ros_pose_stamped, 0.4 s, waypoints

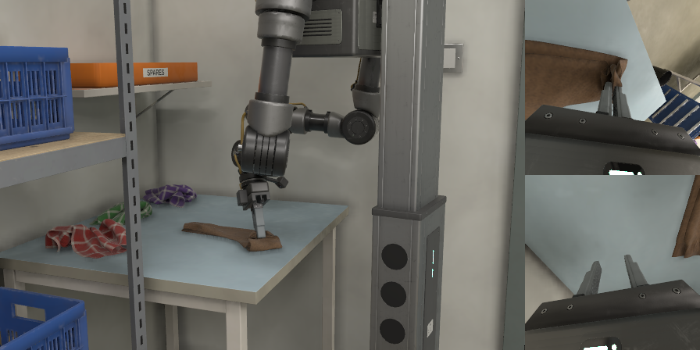R 424 -127 882, 17 3 -98, -16 99 0, 42. L 214 150 817, -32 29 -90, -66 61 43, 5. Base. Camera -557 1397 1236, 51 -84 -18, -85 -52 -1
right_pose: {position: {x: 0.4242, y: -0.1274, z: 0.8815}, orientation: {x: -0.079, y: 0.993, z: 0.006, w: 0.088}}
right_gripper: {position: 0.0424}
left_pose: {position: {x: 0.2142, y: 0.1500, z: 0.8168}, orientation: {x: 0.390, y: -0.894, z: -0.204, w: 0.091}}
left_gripper: {position: 0.0046}
base: {forward: 0.0000, left: 0.0000, turn_left: 0.000}

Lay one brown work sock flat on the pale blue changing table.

right_pose: {position: {x: 0.4241, y: -0.1275, z: 0.8814}, orientation: {x: -0.079, y: 0.993, z: 0.006, w: 0.088}}
left_pose: {position: {x: 0.2195, y: 0.1449, z: 0.8115}, orientation: {x: 0.389, y: -0.889, z: -0.221, w: 0.095}}
left_gripper: {position: 0.0047}
